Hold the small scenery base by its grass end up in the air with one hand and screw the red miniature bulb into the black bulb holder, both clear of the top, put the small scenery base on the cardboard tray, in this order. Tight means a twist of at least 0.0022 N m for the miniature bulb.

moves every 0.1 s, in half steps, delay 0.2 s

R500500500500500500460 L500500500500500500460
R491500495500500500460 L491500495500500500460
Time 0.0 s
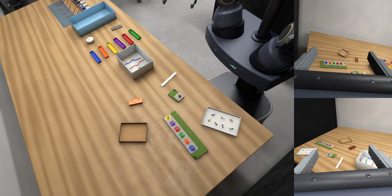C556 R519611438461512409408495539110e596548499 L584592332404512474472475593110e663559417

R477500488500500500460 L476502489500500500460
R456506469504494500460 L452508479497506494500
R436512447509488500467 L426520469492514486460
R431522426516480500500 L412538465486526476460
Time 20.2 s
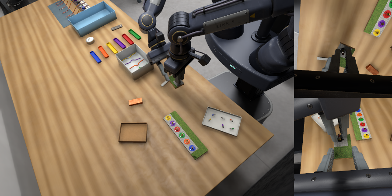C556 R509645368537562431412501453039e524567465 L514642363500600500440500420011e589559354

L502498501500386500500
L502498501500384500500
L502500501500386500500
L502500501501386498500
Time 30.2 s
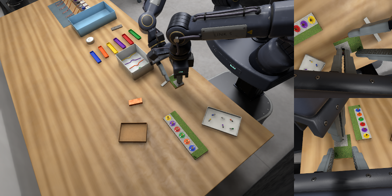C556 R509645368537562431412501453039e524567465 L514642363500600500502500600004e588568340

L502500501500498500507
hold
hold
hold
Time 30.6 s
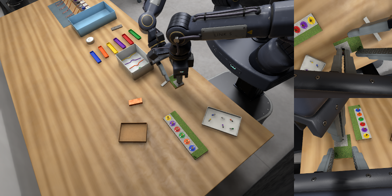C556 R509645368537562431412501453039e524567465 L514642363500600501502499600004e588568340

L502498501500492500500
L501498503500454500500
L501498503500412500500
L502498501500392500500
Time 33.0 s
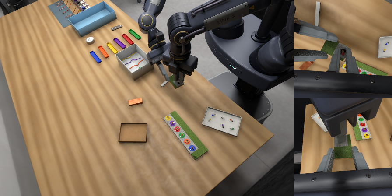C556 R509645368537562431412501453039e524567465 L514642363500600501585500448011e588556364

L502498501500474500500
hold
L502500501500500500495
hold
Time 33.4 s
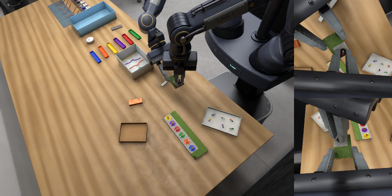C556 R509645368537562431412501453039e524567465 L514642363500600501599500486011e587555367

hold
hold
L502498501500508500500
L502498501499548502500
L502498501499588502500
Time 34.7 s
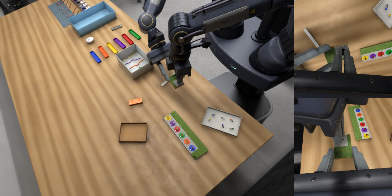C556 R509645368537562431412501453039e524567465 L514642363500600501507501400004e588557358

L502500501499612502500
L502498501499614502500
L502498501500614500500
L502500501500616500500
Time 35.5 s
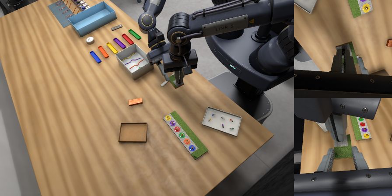C556 R510645368537562431412501453039e524567465 L514642363500600500400500504004e588562349

L502498501499614502500
L502500501500612500500
L502500501500614500500
L502500501500608500507
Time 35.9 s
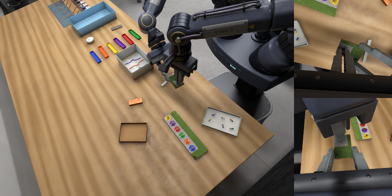C556 R510645368537562431412501453039e524567465 L514642363500600500436499577004e588565344

L502500501500566500500
L502500501500526500500
hold
L501498503500492500500
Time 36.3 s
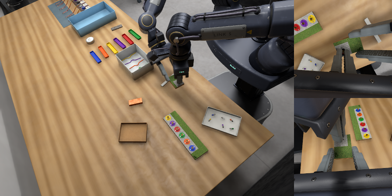C556 R509645368537562431412501453039e524567465 L514642363500600500501500600005e588568340

L501498503500452500500
L502498501500410500500
L502498501500392500500e501488514
L502498501500388500500
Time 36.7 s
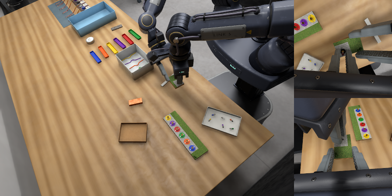C556 R509645368537562431412501453039e524567465 L514643363500600500488500599011e588568341

L502498501500386500500
L502498501500386500500
L502498501500388500500
L502498501500386500500
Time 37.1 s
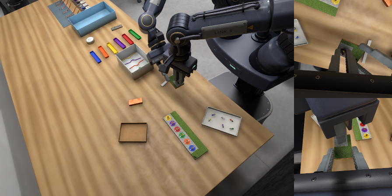C556 R509645368537562431412501453039e524567465 L514642363500600501420500560011e588564345

L502498501500384500500
L502498501500386500500
L502498501500384500500
L501498503501384498500
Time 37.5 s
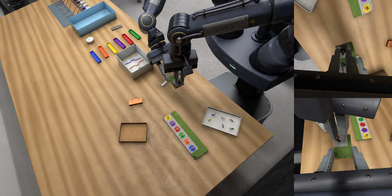C556 R509645368537562431412501453039e524567465 L514642363500600501402500482011e589561350

L502498501501388498500
L502500501500386500500
L502500501500388500500
L502498501500386500500
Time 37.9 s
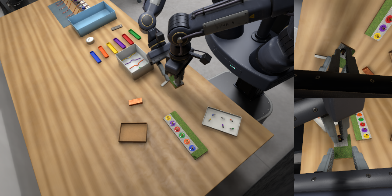C556 R509645368537562431412501453039e524567465 L514642363500600501449501414011e588559355

L502498501501386498500
L502498501501386498500
L502498501500388500500
L502498501500386500500
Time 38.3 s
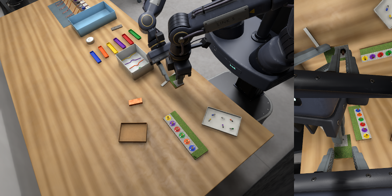C556 R509645368537562431412501453039e524567465 L514642363500600501529501404011e588557360

L502498501500384500500
L502498501500392500500
L502500501500434500500
hold
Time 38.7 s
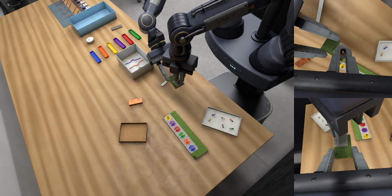C556 R509645368537562431412501453039e524567465 L514642363500600501594501466011e587555367

hold
L502498501500500500500
hold
hold
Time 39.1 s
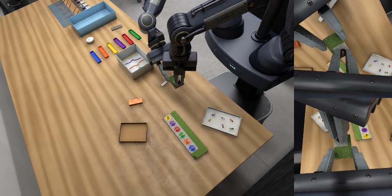C556 R509645368537562431412501453039e524567465 L514642363500600501599501486011e587555368

L502496501
L502496501500500500497
hold
hold
L503498499500500500497
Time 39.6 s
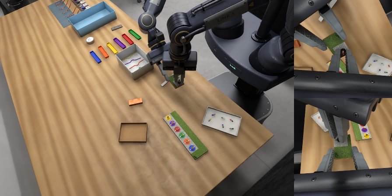C556 R509645368537562431412501453039e524567465 L514642363500600501599500486007e587555368

hold
hold
L502498501500508500500
L502498501500546500500
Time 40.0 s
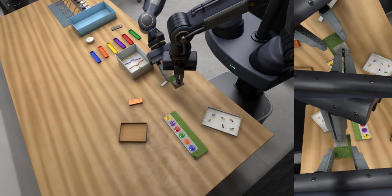C556 R510645368537562431412501453039e524567465 L514642363500600501599500486003e587555368

L502498501500588500509
L503498499499610502500
L503498499499616502500
L502498501500612500509
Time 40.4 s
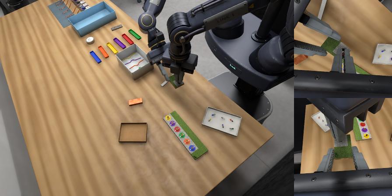C556 R509645368537562431412501453039e524567465 L514642363500600501584500446003e587555366

L502498501500612500500
L502500501500616500509
L502498501499614502500
L502498501499614502500
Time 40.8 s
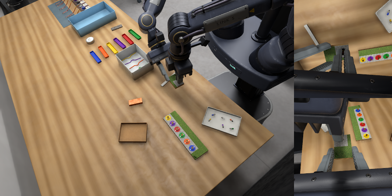C556 R509645368537562431412501453039e524567465 L514642363500600501517501401004e588557360

L502498501500614500500
L502498501500614500500
L502498501500612500500
L502498501499614502500
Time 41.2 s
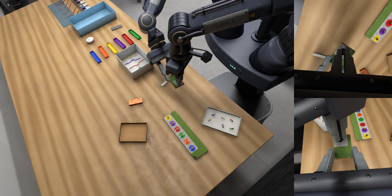C556 R509645368537562431412501453039e524567465 L514642363500600501430501429004e588559354

L502500501499616502500
L502500501500614500500
L502498501500614500500
L502498501500614500500e497520471
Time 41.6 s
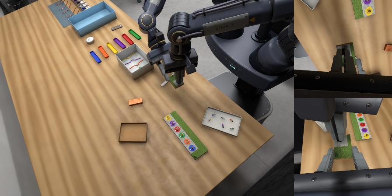C556 R509645368537562431412501453039e524567465 L514642363500600500400500493004e589561350

L502498501500614500500
L502498501500614500500
L502498501502614501500
L502498501502614501509
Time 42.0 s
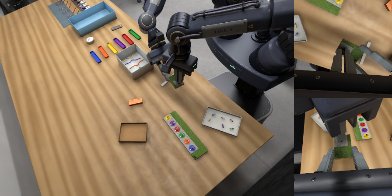C556 R509645368537562431412501453039e524567465 L514642363500600500435500576005e588565344

L502498501499604502510
L502500501499568502509
L502500501500526500500
hold
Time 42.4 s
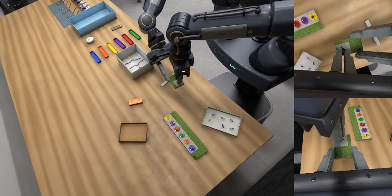C556 R509645368537562431412501453039e524567465 L514642363500600500497500600005e588568340

hold
hold
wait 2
L504484502
R498500499 L507466499500498500500
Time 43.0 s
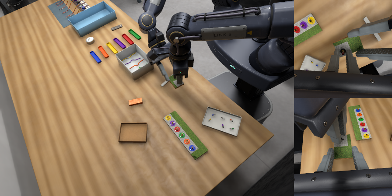C556 R509645368537562431412501453039e524567465 L514642363500600501502499600014e588569340

R482504483500502500500 L516436495501490503500
R463508464500506500500 L530416491503480506540
R446510445500512500500 L544418486507460513540
R433512436501518503500 L558430482511440517540
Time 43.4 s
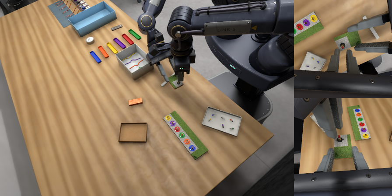C556 R508645367537562430411501454039e523568464 L515635362499600501499499600014e591566341

R425512429501524503500 L563442480515430519540
R425508429502528501500 L563452480518430517500
R421510427500532500500 L564456478521430516500
R421510427499534502500 L567454477524434515500
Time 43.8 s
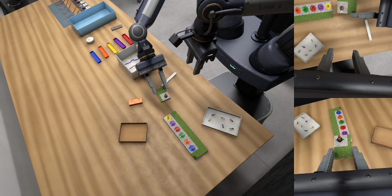C556 R494648354528563427407501464039e520576453 L526620358486599505462490592048e612556344

R426512432499536502500 L569452478522444514500
R427516433497536501500 L566450479519454511500
R437524440497530501500 L550460484511472504500
R446530452497526501500 L531474489504488500500
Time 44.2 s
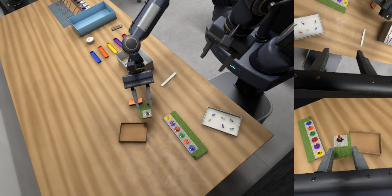C556 R478651338511563423401501487039e519586439 L540610353471595511427471561059e635549358

R464534466497518501500 L515486497
R478534481
R489524494
R497508501499502502500
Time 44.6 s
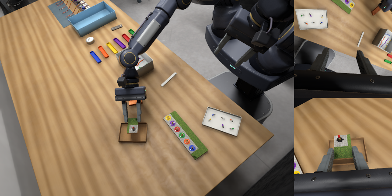C556 R467657327497562422400501504039e519597429 L547604351467594512420466550059e642548366

R501498503
hold
R501502503500500500508
R502518501498500499500
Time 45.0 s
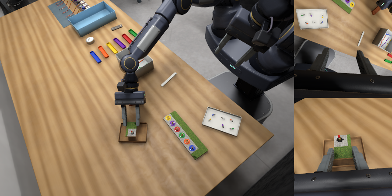C556 R465660326495562422400500506039e519600428 L548604351467594512420466550059e642548366

R501532498
R503534499498498499500
R503520499
R501512503
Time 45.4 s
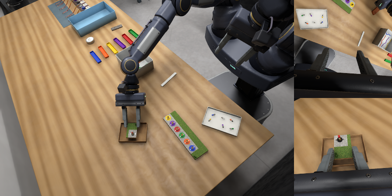C556 R466665326496561421400501506039e517604428 L547604351468594512420466550059e642548366

R501506503
hold
hold
R502498501500500500510
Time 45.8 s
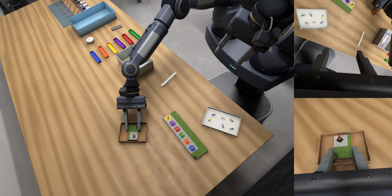C556 R466668326496561421400501505039e517605428 L547604351468594512420466550059e642548366

R502498501500500500505
hold
R501498503
hold
hold
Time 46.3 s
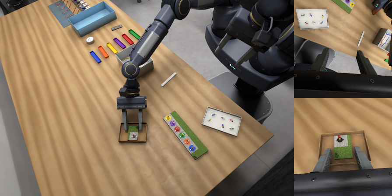C556 R466668326496561421400501505049e517605428 L547604351468594512420466550059e642548366

R501494503
R503478504
R505458507
R514436517
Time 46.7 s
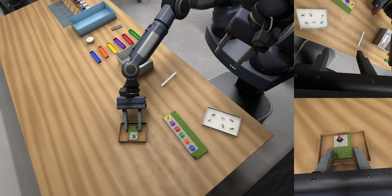C556 R466667326496561421400501505044e517605428 L547604351468594512420466550059e642548366

R524428531500500500536
R535434544
R544450554
R541462550
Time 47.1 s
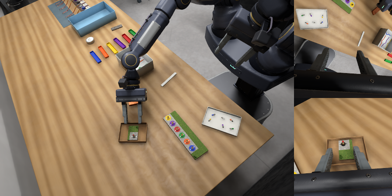C556 R468656329496561421400501505044e519594432 L547604351468594512420466550059e642548366

R531468540
R518480521
R507490508
hold
